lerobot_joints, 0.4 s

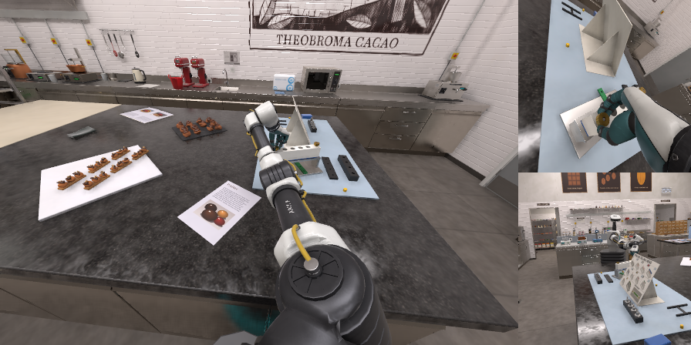R joints 61 53 42 -6 -89 56, 383 -788 165, 0 0 -100, -17 -99 0, 19, tips 11 31 124, 25 63 125, 7 65 125, -10 42 56, -22 41 51. Torso joints 346. Base. Head -58 34. Camera 57 -83 563, 41 -70 -58, -85 -53 3
{"j1.pos": 60.7, "j2.pos": 53.0, "j3.pos": 41.7, "j4.pos": -5.6, "j5.pos": -88.9, "j6.pos": 55.5, "grip.pos": 19, "thumb_x.pos": 11.4, "thumb_y.pos": 30.7, "thumb_z.pos": 123.6, "index_x.pos": 25.1, "index_y.pos": 63.2, "index_z.pos": 125.5, "middle_x.pos": 6.7, "middle_y.pos": 65.5, "middle_z.pos": 125.3, "ring_x.pos": -10.0, "ring_y.pos": 42.1, "ring_z.pos": 56.3, "little_x.pos": -21.8, "little_y.pos": 41.3, "little_z.pos": 51.2, "t1.pos": 346.0, "forward.pos": 0.0, "left.pos": 0.0, "turn_left.pos": 0.0, "pan.pos": -58.2, "tilt.pos": 34.3}

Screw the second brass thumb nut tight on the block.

{"j1.pos": 59.5, "j2.pos": 53.5, "j3.pos": 43.1, "j4.pos": -4.1, "j5.pos": -89.2, "j6.pos": 54.7, "grip.pos": 30, "thumb_x.pos": 11.1, "thumb_y.pos": 24.8, "thumb_z.pos": 123.7, "index_x.pos": 25.4, "index_y.pos": 69.3, "index_z.pos": 125.6, "middle_x.pos": 6.1, "middle_y.pos": 71.0, "middle_z.pos": 125.8, "ring_x.pos": -10.7, "ring_y.pos": 42.1, "ring_z.pos": 56.4, "little_x.pos": -21.1, "little_y.pos": 40.5, "little_z.pos": 51.8, "t1.pos": 346.0, "forward.pos": 0.1, "left.pos": 0.0, "turn_left.pos": 0.0, "pan.pos": -58.2, "tilt.pos": 34.3}
